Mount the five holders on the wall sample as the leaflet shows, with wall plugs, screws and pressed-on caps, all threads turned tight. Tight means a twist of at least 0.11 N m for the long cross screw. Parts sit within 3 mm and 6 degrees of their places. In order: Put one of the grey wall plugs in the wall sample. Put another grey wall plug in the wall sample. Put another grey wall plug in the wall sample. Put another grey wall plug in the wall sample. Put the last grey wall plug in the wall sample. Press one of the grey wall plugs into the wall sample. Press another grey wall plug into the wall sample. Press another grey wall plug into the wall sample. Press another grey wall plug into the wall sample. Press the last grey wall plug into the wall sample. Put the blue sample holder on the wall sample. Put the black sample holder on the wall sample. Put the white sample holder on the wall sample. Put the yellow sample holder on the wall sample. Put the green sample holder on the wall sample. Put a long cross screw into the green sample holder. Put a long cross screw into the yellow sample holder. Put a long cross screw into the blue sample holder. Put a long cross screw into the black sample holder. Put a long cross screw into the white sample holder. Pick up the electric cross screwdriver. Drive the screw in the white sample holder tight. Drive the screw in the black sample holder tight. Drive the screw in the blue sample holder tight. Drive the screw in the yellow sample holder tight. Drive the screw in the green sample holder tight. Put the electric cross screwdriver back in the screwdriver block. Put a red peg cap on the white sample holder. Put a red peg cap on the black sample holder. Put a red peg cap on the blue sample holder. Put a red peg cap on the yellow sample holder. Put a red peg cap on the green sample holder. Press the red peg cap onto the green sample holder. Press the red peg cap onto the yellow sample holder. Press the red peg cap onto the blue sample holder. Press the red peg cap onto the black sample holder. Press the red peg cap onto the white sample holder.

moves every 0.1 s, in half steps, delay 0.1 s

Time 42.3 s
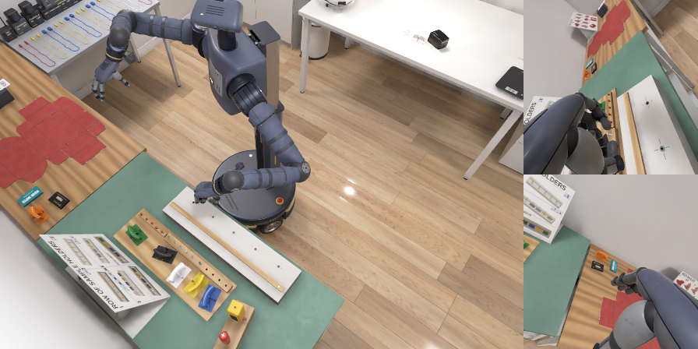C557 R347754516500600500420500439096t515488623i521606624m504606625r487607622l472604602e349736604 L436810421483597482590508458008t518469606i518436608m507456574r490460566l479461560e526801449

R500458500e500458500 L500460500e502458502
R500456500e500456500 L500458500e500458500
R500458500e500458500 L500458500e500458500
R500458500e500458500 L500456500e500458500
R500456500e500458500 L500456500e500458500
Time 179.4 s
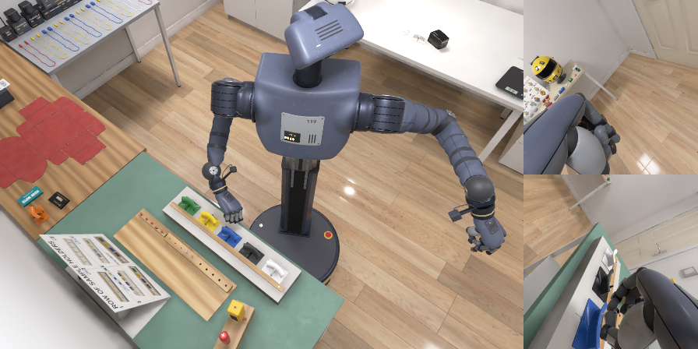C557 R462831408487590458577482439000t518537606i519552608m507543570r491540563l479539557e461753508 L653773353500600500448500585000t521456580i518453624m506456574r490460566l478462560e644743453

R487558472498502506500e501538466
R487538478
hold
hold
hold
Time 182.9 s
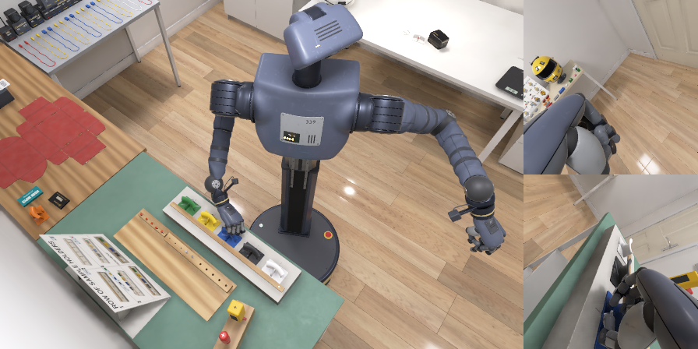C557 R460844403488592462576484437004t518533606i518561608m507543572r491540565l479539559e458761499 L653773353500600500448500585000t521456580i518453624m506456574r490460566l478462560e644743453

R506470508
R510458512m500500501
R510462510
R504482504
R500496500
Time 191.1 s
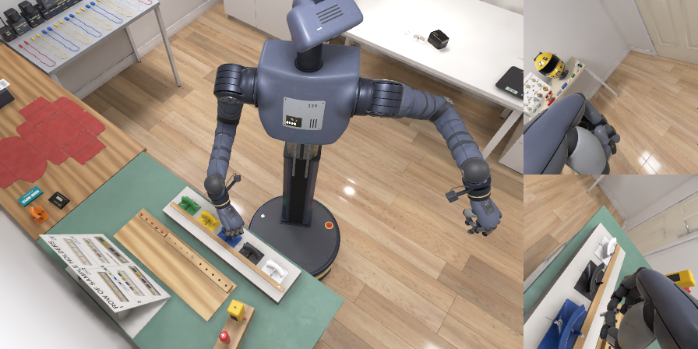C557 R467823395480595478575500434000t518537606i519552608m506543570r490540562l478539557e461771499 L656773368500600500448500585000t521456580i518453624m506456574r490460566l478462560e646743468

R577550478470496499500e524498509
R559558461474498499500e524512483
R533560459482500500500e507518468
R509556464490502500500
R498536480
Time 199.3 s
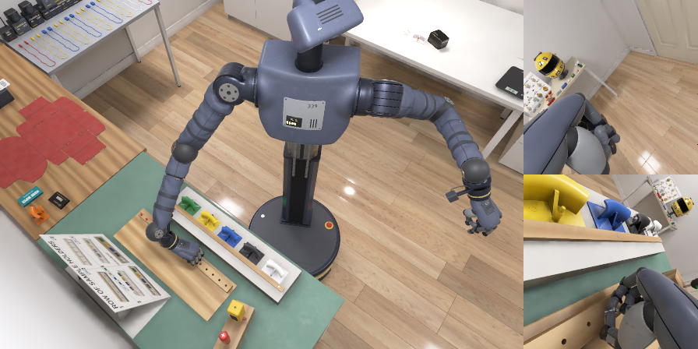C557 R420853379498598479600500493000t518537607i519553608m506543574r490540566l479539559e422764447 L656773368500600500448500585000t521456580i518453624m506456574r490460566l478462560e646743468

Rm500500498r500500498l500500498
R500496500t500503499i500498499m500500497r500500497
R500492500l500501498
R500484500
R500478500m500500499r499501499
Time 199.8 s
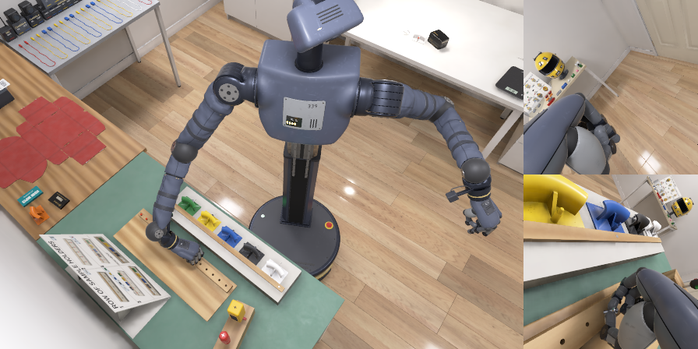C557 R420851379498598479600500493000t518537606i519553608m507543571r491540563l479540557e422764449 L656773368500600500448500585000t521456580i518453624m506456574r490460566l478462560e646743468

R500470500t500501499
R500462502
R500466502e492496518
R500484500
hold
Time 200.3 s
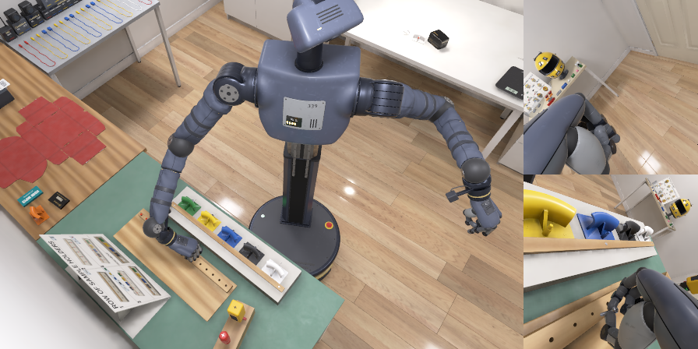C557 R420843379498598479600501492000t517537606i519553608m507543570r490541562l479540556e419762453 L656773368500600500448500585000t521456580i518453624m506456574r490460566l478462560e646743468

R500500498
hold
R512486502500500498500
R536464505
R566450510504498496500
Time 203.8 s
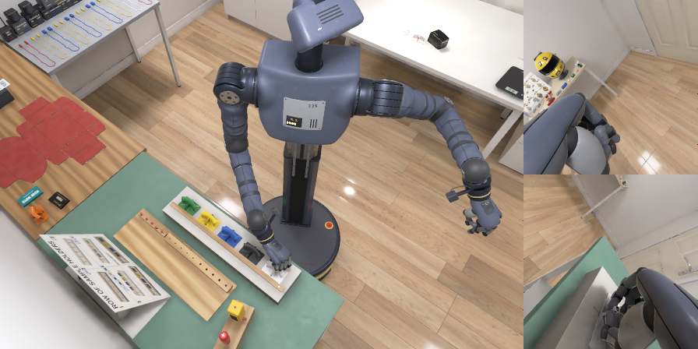C557 R505844367491594467582489445000t517537605i519553608m507543570r490541562l479540556e467781467 L656773368500600500448500585000t521456580i518453624m506456574r490460566l478462560e646743468

hold
R500500498
R498498498
R498494500
R500490502
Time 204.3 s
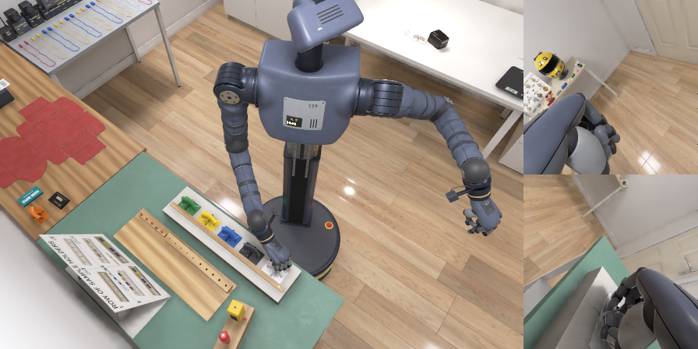C557 R505843367491594467582489445000t517537606i519553608m507543570r490541562l479540556e467781467 L656773368500600500448500585000t521456580i518453624m506456574r490460566l478462560e646743468

R502486504
R504484504
hold
hold
hold
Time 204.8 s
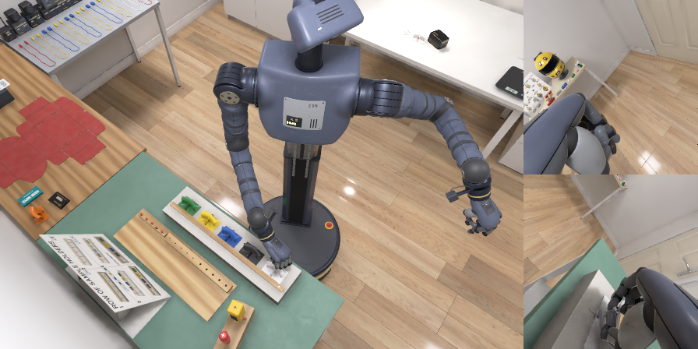C557 R505841367491594467582489445000t517537606i519553608m507543570r490541562l479540556e467781469 L656773368500600500448500585000t521456580i518453624m506456574r490460566l478462560e646743468

R498508498502498496500
R496514498502498494500
R496512498
R498508498
R500506498
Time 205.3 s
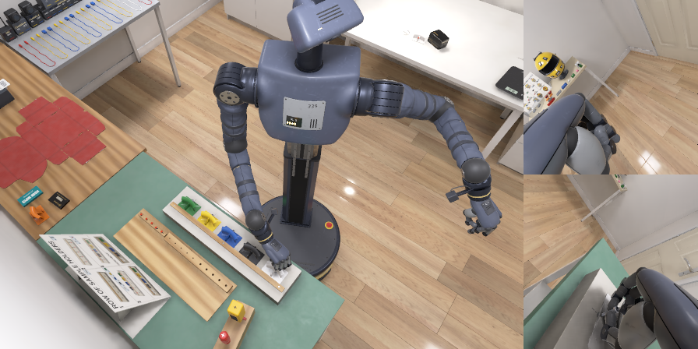C557 R505843367494595468583487445000t517537606i519553608m507543570r490541562l479540556e465781467 L655773368500600500448500585000t521456580i518453624m506456574r490460566l478462560e646743468

R502504498
R500504500e492498496
R500504500
hold
R500500500
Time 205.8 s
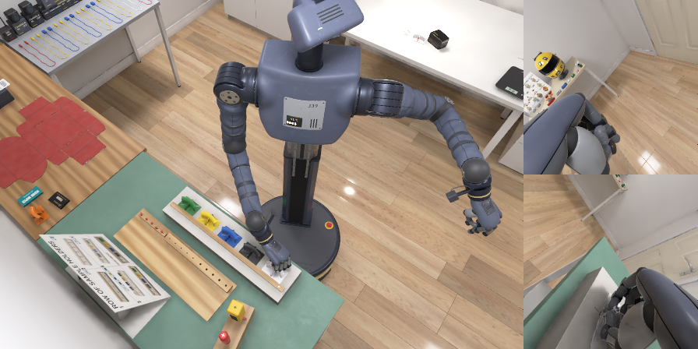C557 R505844367493595468583487445000t517537606i519553608m507543570r490541562l479540556e465781466 L656773368500600500448500585000t521456580i518453624m506456574r490460566l478462560e646743468

hold
hold
R500500500502500498500
R500502500504500496500e482500492
R498504498508500492500e472498481
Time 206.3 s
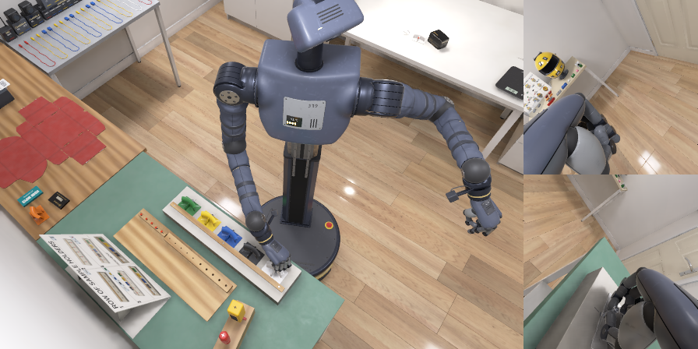C557 R505844367495595469582487445000t517537606i519553608m507543570r490541562l479540556e463781465 L656773368500600500448500585000t521456580i518453624m506456574r490460566l478462560e646743468

R496506498510500490500e473498477
R498504498508500494500
hold
hold
R500500504492500506500
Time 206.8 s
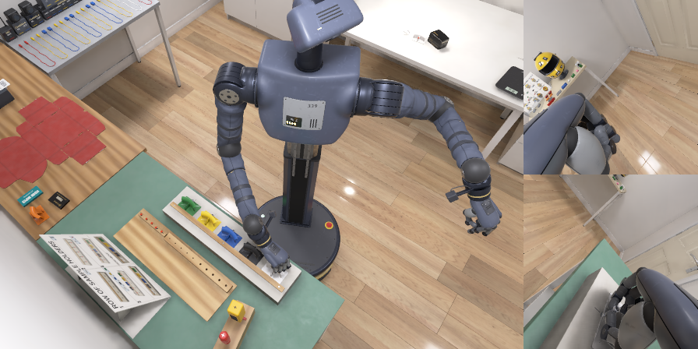C557 R505845366499597475582486444000t517537606i519553608m507543570r490541562l479540556e460781462 L656773368500600500448500585000t521456580i518453624m506456574r490460566l478462560e646743468

R500496508486500512500
R500490508
R500486504496500502500
R502488504
R504488502
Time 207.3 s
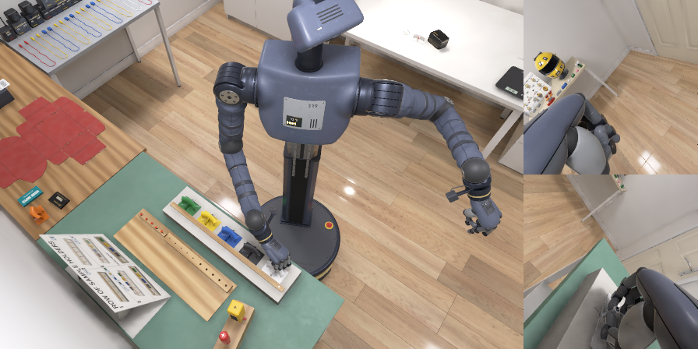C557 R505843368494595468583487445000t517537606i519553608m507543570r490541562l479540556e461781467 L656773368500600500448500585000t521456580i518453624m506456574r490460566l478462560e646743468

R502490500
hold
hold
hold
R498506498496498502500
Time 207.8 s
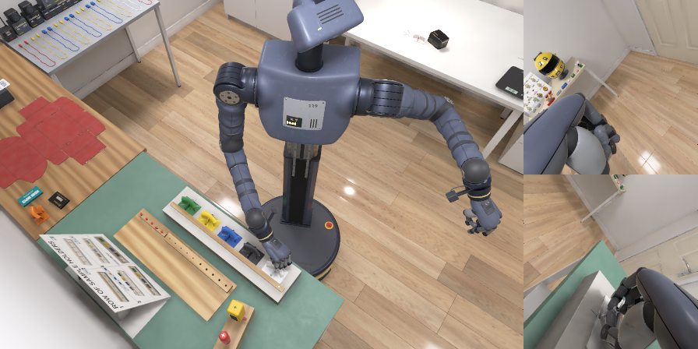C557 R505841368494595468583487445000t517537606i519553608m507543570r490541562l479540556e462781467 L656773368500600500448500585000t521456580i518453624m506456574r490460566l478462560e646743468

R498510498492498504500
R498510498
R500508498498500500500
R500504496
R500504498
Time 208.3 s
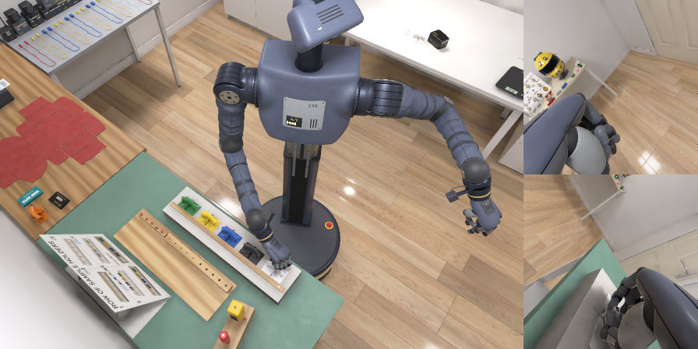C557 R505844367493593465583486446000t517537606i519553608m507543570r490541562l479540556e461781467 L656773368500600500448500585000t521456580i518453624m506456574r490460566l478462560e646743468

R500504500
hold
R500502500
hold
hold
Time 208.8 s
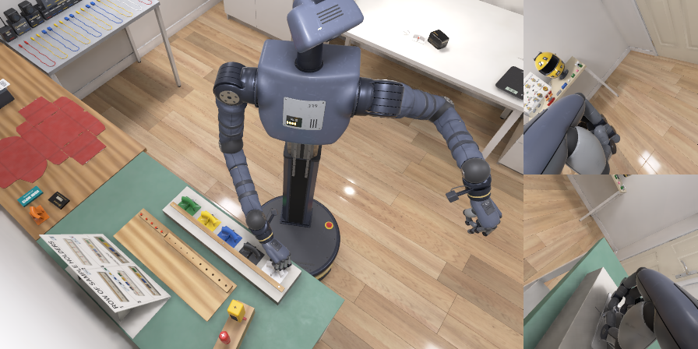C557 R505844367493593464583486446000t517537606i519553608m507543570r490541562l479540556e461781467 L656773368500600500448500585000t521456580i518453624m506456574r490460566l478462560e646743468

hold
hold
R500500500502500498500e490498494
R500504500508500492500
R496506498512500490500
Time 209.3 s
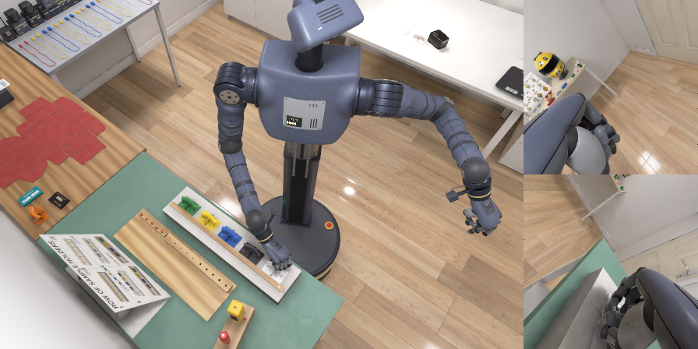C557 R505845367496595468583485446000t517537606i519553608m507543570r490541562l479540556e460780465 L656773368500600500448500585000t521456580i518453624m506456574r490460566l478462560e646743468

R496504498508500494500
hold
hold
Rt500501500
R500502500t500501500i500499500
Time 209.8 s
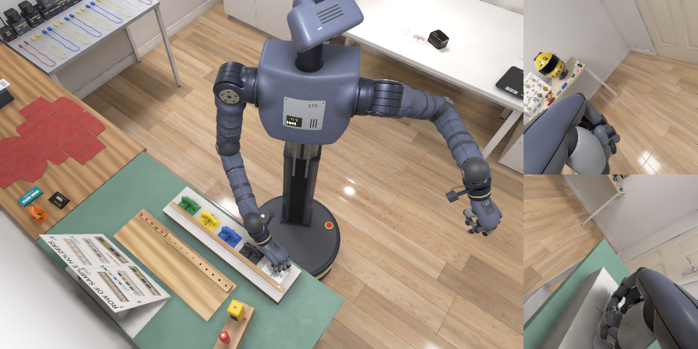C557 R505845367498595470582485445000t517537606i519553608m507543570r490541562l479540556e459780463 L656773368500600500448500585000t521456580i518453624m506456574r490460566l478462560e646743468

Rt500499500i500501500
Rt500498500i500502500
Rt500496501i499504500
Rt500495500i499505500
Rt500497500i499506500m500500502r500500502l500500501
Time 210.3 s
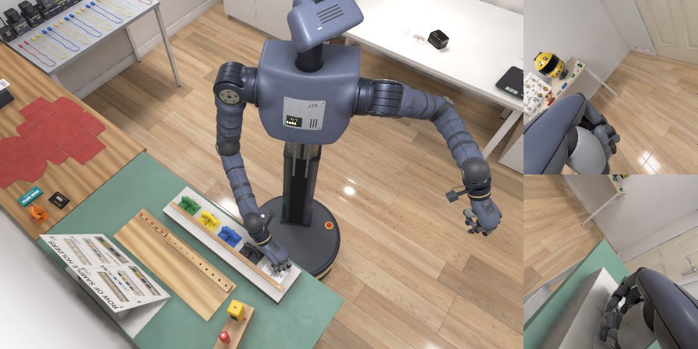C557 R505845367498595470582485445001t517533606i518556608m507543570r490541562l479540556e459780463 L656773368500600500448500585000t521456580i518453624m506456574r490460566l478462560e646743468

Rt500499500m500500503l500500502
R500498500r500500502l500499503
R502490502i500501500m499500504r500500502
R506478506m499501505
R508464510m500501502
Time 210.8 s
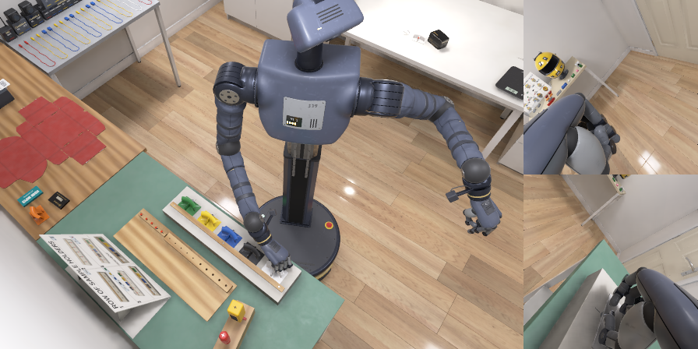C557 R505843368498595470582485445004t517532606i518561608m506543574r490541565l478539559e459780465 L656773368500600500448500585000t521456580i518453624m506456574r490460566l478462560e646743468

R510456510
R506470508m500500499
hold
hold
hold
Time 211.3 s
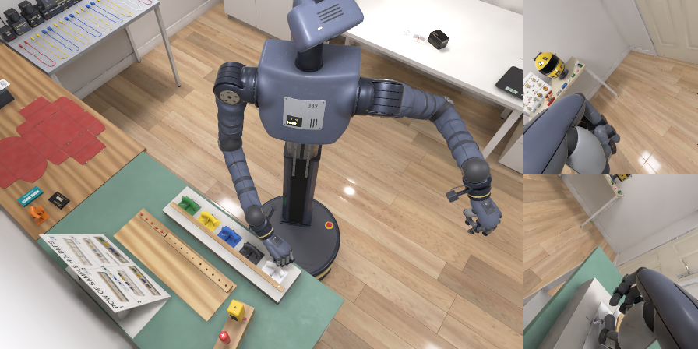C557 R507837369498595470582485445005t517532606i518561608m506544574r490541566l478539560e461780468 L656773368500600500448500585000t521456580i518453624m506456574r490460566l478462560e646743468

hold
Rt501497505i499505506m500500504r500499501
Rt501485514i498518515m499502519r500497512l501498505
Rt501469518i499533517m498523542r499508538l501500525
Rt498463512i502534510m498555545r497544554l497524546
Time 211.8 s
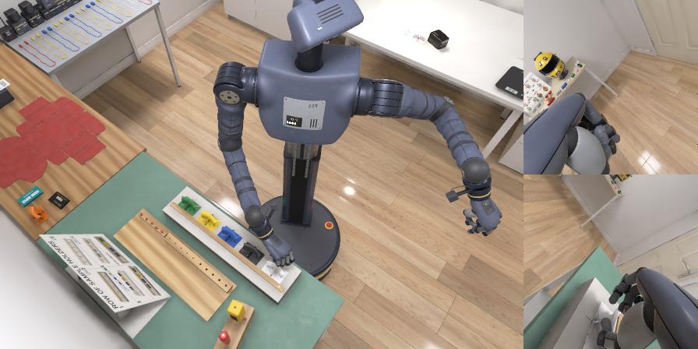C557 R507837369498595470582485445044t518511623i516587626m505553606r489540592l480536575e460780468 L656773368500600500448500585000t521456580i518453624m506456574r490460566l478462560e646743468

Rt498471504i504525501m499553531r498562543l492559539
Rt497484499i504512498m500540510r499553518l492563517
Rm500518500r500531500l496539499
Rr500513498l500514495
R498492500t500503501i500496501m500497499r500499499l501493503e486500498
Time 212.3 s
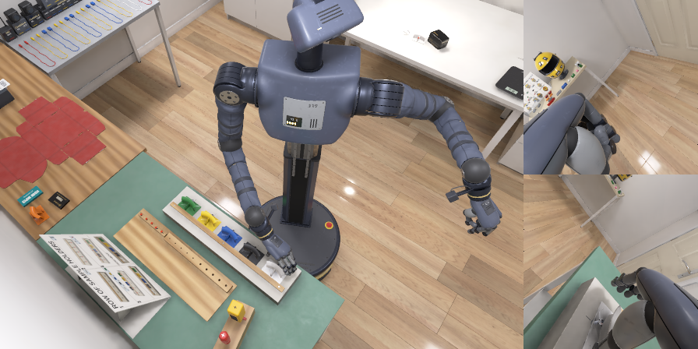C557 R507837369498595470582485445096t515489623i521605624m504605625r487605622l472600605e460780468 L656773368500600500448500585000t521456580i518453624m506456574r490460566l478462560e646743468

R488460502504498498500t500512501i500488501m500489500r500489499e466496495
R474422499506496496500t500515501i500487501m500488500e458492491
R456404483510494494500t500509501i500494500m500499500r500496500l499505498e439488468
R443402465512494494500t500511501i500496501m500497500r500496500l499503499e429484440
R437404442514492492500t500502500i500498500m500496500r500496500
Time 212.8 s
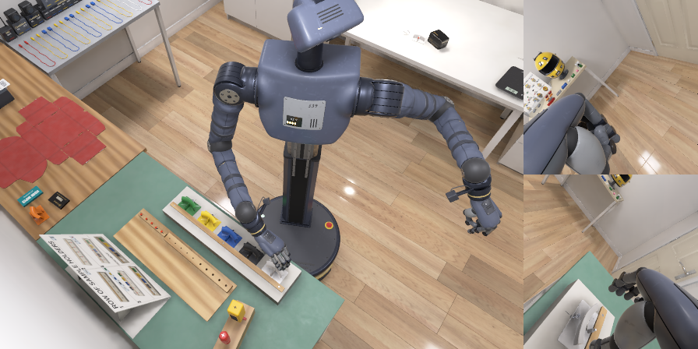C557 R498817366502597477584486448076t515503625i521593626m504596625r488594622l473592608e447778461 L656773368500600500448500585000t521456580i518453624m506456574r490460566l478462560e646743468

R438410424516490492500m500495500
R438418414516490494500m500496500
R438424412516490496500t500504500i500499500
R438430406514492500500t501522498i500490500m500494499
R438442400510492502500t500504500i500499500m500499500
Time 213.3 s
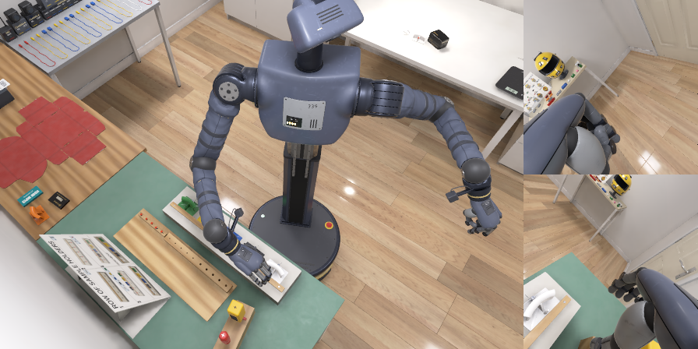C557 R481795343507599491588490453062t515511625i521588626m504589625r488590621l473590609e437768430 L656773368500600500448500585000t521456580i518453624m506456574r490460566l478462560e646743468

R441460396508492502500t500494499
R447480399508494502500t499486500
R464504425
R481522458
R492520484
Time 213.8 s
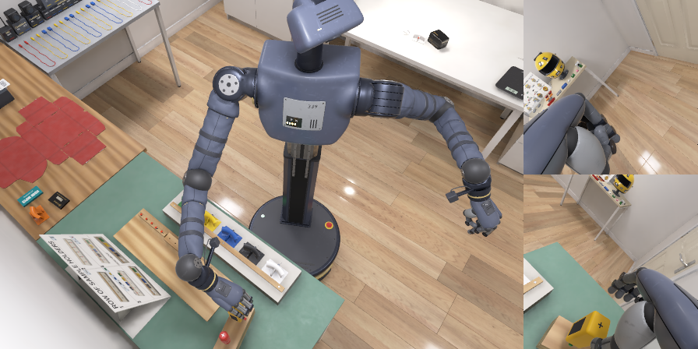C557 R469792321507600498590493457069t515504624i521589626m504589625r488590621l473590609e439754408 L656773368500600500448500585000t521456580i518453624m506456574r490460566l478462560e646743468

R496506498
hold
R498502500500500500500
hold
hold
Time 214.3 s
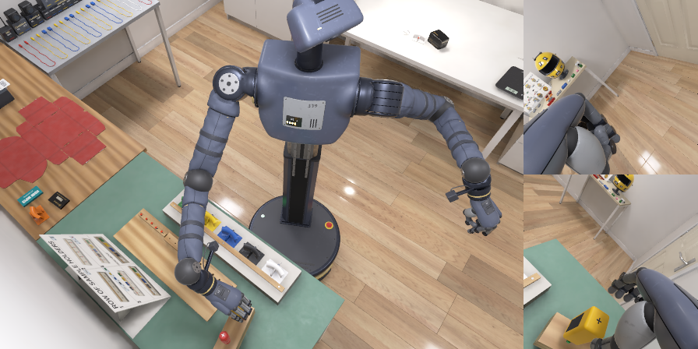C557 R469793321506600497590493457069t515504624i521589626m504589625r488590621l473590609e440753407 L656773368500600500448500585000t521456580i518453624m506456574r490460566l478462560e646743468

R502526498
R502554498502500500500
R502568498
R500570498
R500572500
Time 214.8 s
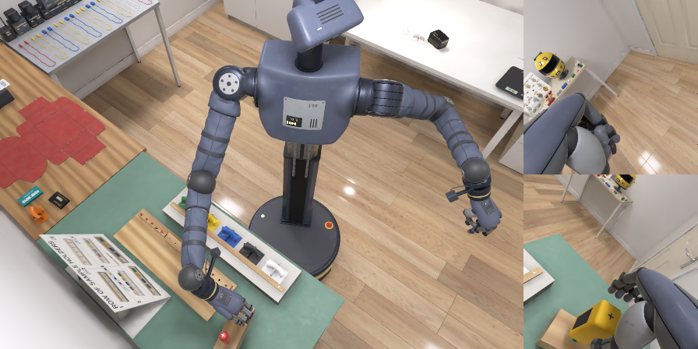C557 R469807320507600498590493457069t515504624i521589626m504589625r488590621l473590609e443754406 L656773368500600500448500585000t521456580i518453624m506456574r490460566l478462560e646743468

R500568502
R500556502
R500542500
R500522500
R500506500
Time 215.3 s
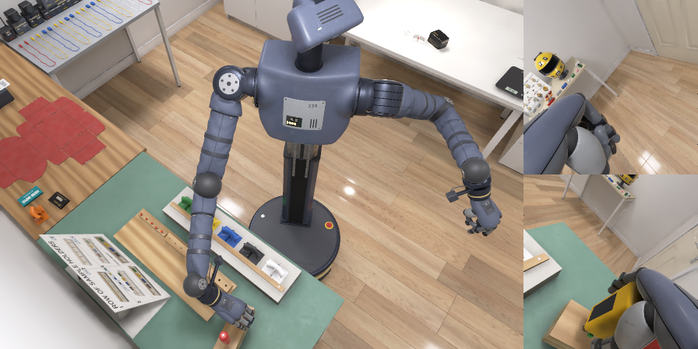C557 R469820320506600498590493457069t515504624i521589626m504589625r488590621l473590609e447754404 L656773368500600500448500585000t521456580i518453624m506456574r490460566l478462560e646743468

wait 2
Rt500506500i500497500m500495500r500494500l500496500
Rl500496500
Rm500495500l500497500
Rt500505500i500497500m500495500r500495500l499501499
Rt500505500i500497500m500495500r500495500l499503498
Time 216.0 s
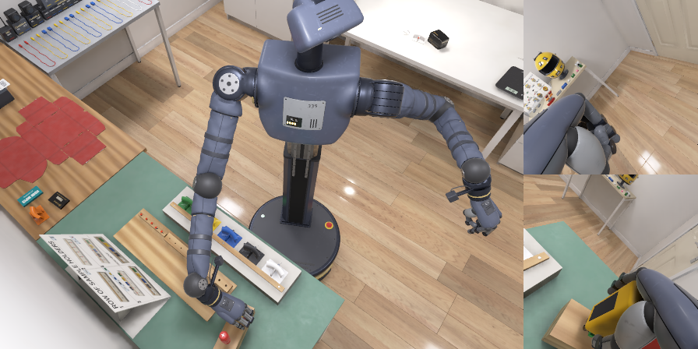C557 R469820320506600498590493457060t515510624i521586626m504584625r488585621l474583611e447754404 L656773368500600500448500585000t521456580i518453624m506456574r490460566l478462560e646743468

Ri500497500m500495500r500495500l499505498
Rt500504500i500496500m500495500r500495500l499508498
Rt500498500m500495500r500495500
Ri500496500m500495500r500495500
Ri500495500m500495500r500495500
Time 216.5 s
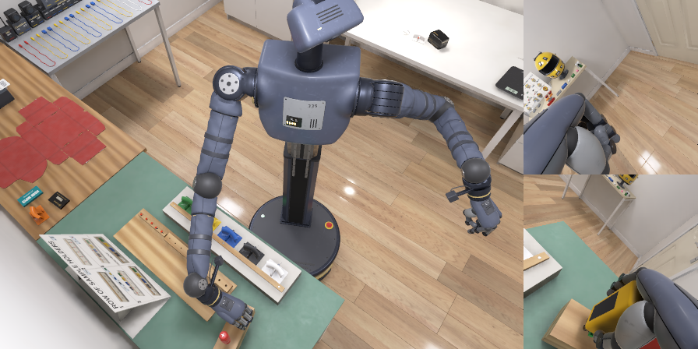C557 R469820320506600498590493457050t515514624i521581626m504576625r488577621l472589609e447754404 L656773368500600500448500585000t521456580i518453624m506456574r490460566l478462560e646743468

Rm500495500r500495500
Ri501495500m500495500r500495500
Ri501494500m500495500r500496500
Ri500494500m500494500r500496500
Ri500493499m500500499r500496500
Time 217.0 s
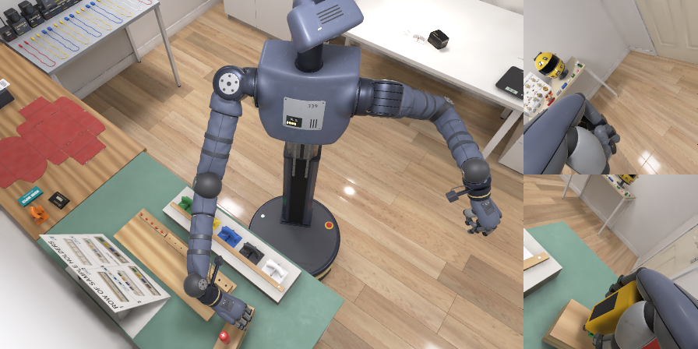C557 R469820320506600498590493457045t515511624i521573626m504570626r488569621l472590609e447754404 L656773368500600500448500585000t521456580i518453624m506456574r490460566l478462560e646743468

Ri500493499r500496500
Ri500494500m500501499r500496500
Rt501511499i500496499m500496499r500499500
Rt502529495i499488496m500491498r500497499l500499500
Rt504543487i499479492m500487496r500494498l500498501
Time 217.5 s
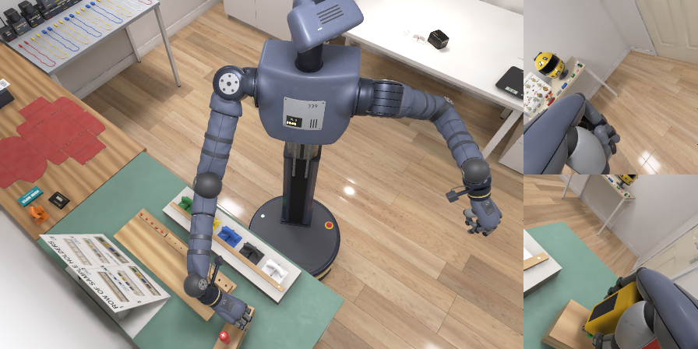C557 R470820320507600498590493457039t515515624i521568626m504569625r488567622l472590609e447754404 L656773368500600500448500585000t521456580i518453624m506456574r490460566l478462560e646743468

R498496500t504544485i499476491m500486495r501493498l500498501
R498486500t504544484i499474491m501484495r501493498l500497501
R500466500l500499500
R500444500t503544484
R500426500e484500510
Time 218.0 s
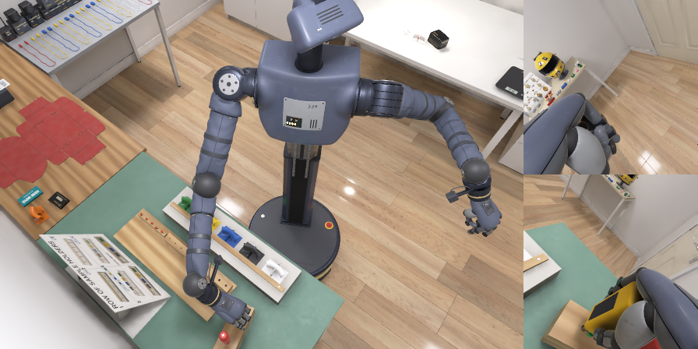C557 R469814320506600498590493457035t517517624i520568625m504567625r488565621l473585610e445755406 L656773368500600500448500585000t521456580i518453624m506456574r490460566l478462560e646743468

R500414502e486498506
R500432502e486494502
R500468500e492496498
hold
Rt501544483i500474490
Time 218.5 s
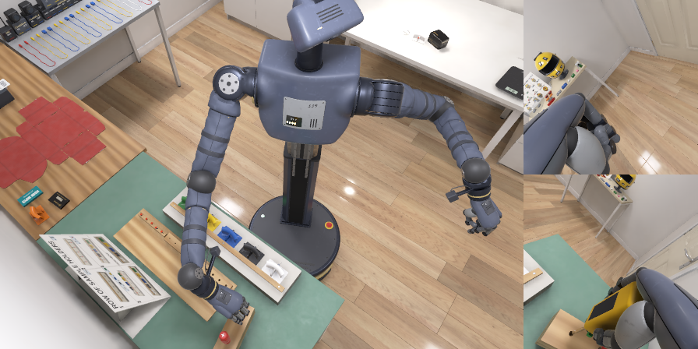C557 R469801320506600498590494457035t517517624i520568625m504567625r488565621l473584611e442754407 L656773368500600500448500585000t521456580i518453624m506456574r490460566l478462560e646743468

hold
R512482508500488500500
R533456523498468500500
R551444535496452500500
R561448544496442500500
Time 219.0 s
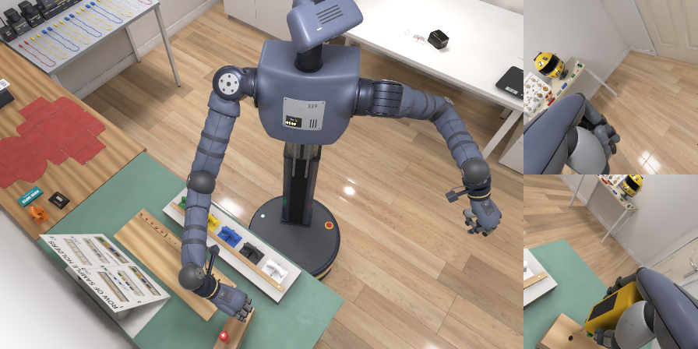C557 R475794324507600498597493477035t516517624i523567626m505567626r488565621l473584611e442753405 L655773368500600500448500585000t521456580i518453624m506456574r490460566l478462560e646743468

R563456548496436498500
R557464549496434498500
R549468549494434500500e507480478
R543472551494434500500e503476478
R537474553496434502500e497470476
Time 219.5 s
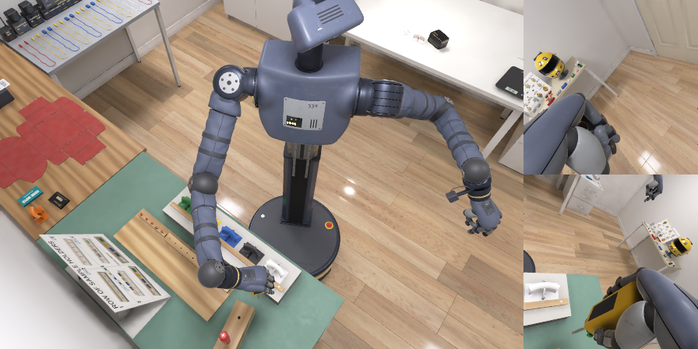C557 R490784338508600497592493538035t516517624i523567626m505567626r488565621l473585610e445748400 L656773368500600500448500585000t521456580i518453624m506456574r490460566l478462560e646743468

R535476553498432502500e491462474
R531478553498434502500e489456472
R527478555498434504500e491452474
R525480555500434504500e497448472
R525482555502434504500e503446468
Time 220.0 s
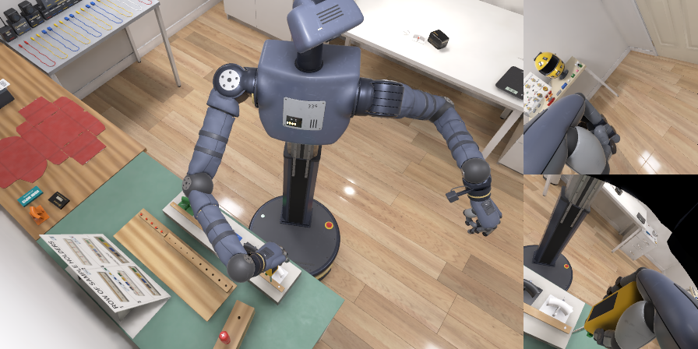C557 R498779352506600499552498585035t516517624i523567626m505567626r488565621l473585610e442737393 L656773368500600500448500585000t521456580i518453624m506456574r490460566l478462560e646743468

R527486557502434504500m500484493e509448468
R527496559502434504500e515448470
R525514555504434504500e525448471
R519534548504434504500e537458471
R513554536504434504500e549466473
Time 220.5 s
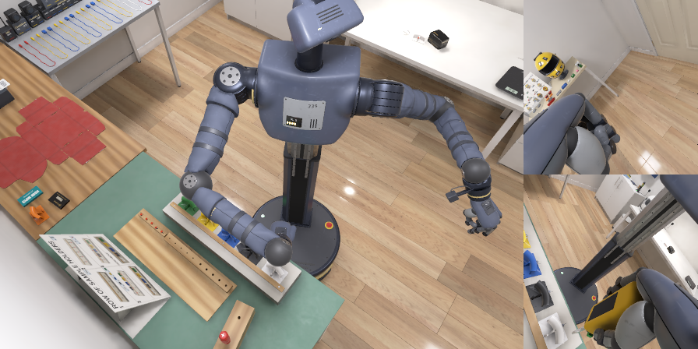C557 R504780366502600503498497600035t516517624i523567626m505567626r488565621l473585610e448724385 L656773368500600500448500585000t521456580i518453624m506456574r490460566l478462560e646743468

R507570524506434502500e559476477
R498576508504440502500e558498485
R490576494502446502500e550518495
R488558490502462500500
R492526494500484500500
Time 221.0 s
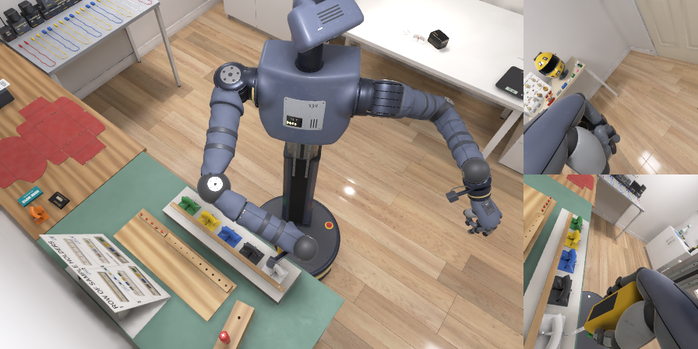C557 R504800369496600506445493583035t516517624i523567626m505567626r488565621l473585610e461724382 L656773368500600500448500585000t521456580i518453624m506456574r490460566l478462560e646743468

hold
hold
R500496502500500500500
R500500500
R496510496
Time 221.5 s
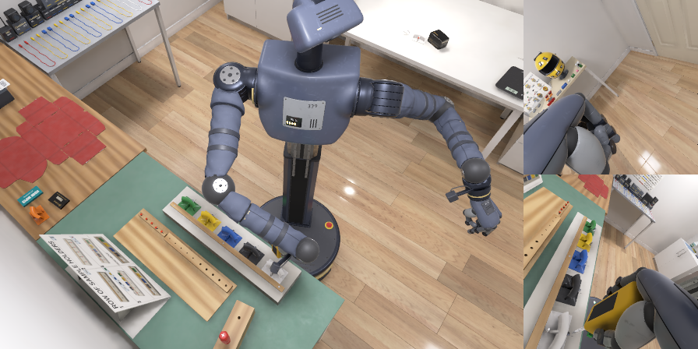C557 R503802369496600506442493581035t516517624i523567626m505567626r488565621l473585610e462724383 L656773368500600500448500585000t521456580i518453624m506456574r490460566l478462560e646743468

R494514496
R496512498
R500510502
R502512502
R502512500
